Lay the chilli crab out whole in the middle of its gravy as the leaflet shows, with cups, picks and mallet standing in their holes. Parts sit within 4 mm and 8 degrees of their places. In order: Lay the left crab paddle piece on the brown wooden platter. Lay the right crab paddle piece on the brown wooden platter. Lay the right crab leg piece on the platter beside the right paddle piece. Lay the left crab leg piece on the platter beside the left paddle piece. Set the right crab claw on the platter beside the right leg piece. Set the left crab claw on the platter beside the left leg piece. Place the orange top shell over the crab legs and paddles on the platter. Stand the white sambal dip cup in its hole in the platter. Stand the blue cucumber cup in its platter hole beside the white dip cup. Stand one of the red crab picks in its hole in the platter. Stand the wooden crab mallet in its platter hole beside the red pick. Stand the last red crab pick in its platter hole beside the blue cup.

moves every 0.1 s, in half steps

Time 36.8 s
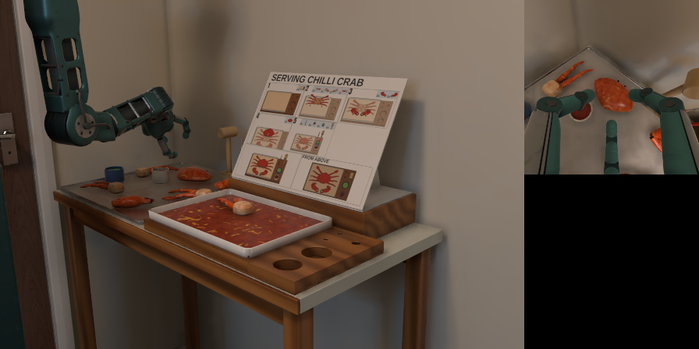C514 R434574652528566569585517450058t500462653i533519653m468519653e395543549

R554504404490526506500
R555508412472528505500
R549510427460526509500
R543512437454524515500
R541514445453522522500
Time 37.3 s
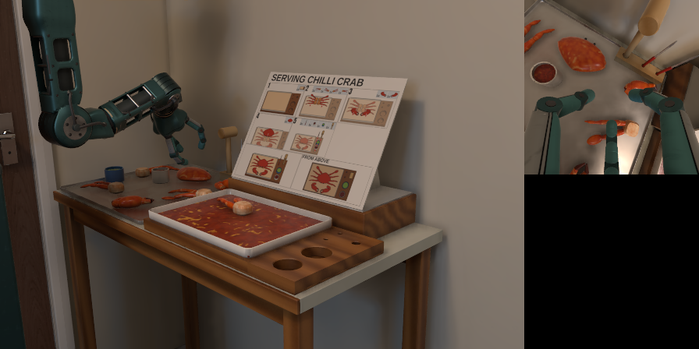C514 R448576627533586540568507427059t500462653i533519653m468519653e393543546

R538516450456518525500
R534518453458516529500
R532522456463516532500
R528526463469514531500
R521532471477510528500
